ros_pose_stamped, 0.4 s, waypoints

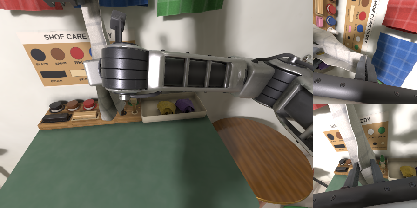R 516 39 1098, 90 22 -38, 23 -97 0, 28. L 543 82 1255, 87 -5 -50, 49 -2 87, 2. Base. Head -10 37. Camera 126 -15 1265, 79 -14 -60, -17 -98 0
right_pose: {position: {x: 0.5165, y: 0.0389, z: 1.0980}, orientation: {x: -0.824, y: -0.098, z: -0.555, w: 0.066}}
right_gripper: {position: 0.0281}
left_pose: {position: {x: 0.5434, y: 0.0817, z: 1.2551}, orientation: {x: 0.626, y: 0.596, z: 0.345, w: 0.365}}
left_gripper: {position: 0.0020}
base: {forward: 0.0000, left: 0.0000, turn_left: 0.000}
head: {pan: -0.174, tilt: 0.646}

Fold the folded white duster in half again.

right_pose: {position: {x: 0.5166, y: 0.0389, z: 1.0986}, orientation: {x: -0.823, y: -0.097, z: -0.555, w: 0.066}}
right_gripper: {position: 0.0176}
left_pose: {position: {x: 0.5433, y: 0.0816, z: 1.2551}, orientation: {x: 0.626, y: 0.596, z: 0.345, w: 0.365}}
left_gripper: {position: 0.0030}
